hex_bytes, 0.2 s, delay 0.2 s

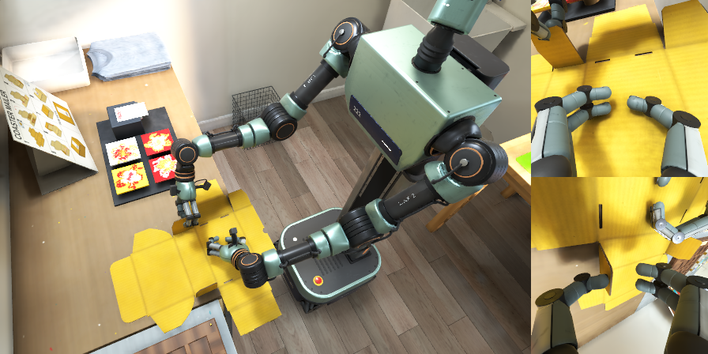R -183 965 489, 0 81 -58, 52 -50 -69, 33, tips 0 -22 126, 12 28 131, -12 28 131. L -70 1016 458, -43 63 65, 90 23 37, 19, tips 0 18 129, 12 -18 131, -12 -18 131. Base. Camera 1028, 6 82 58, 100 -7 0

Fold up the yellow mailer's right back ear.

81A86489F7A87D67DBB0B8007E280C800800800800800800800800800800800800BDB800800800800800800800800800800800800
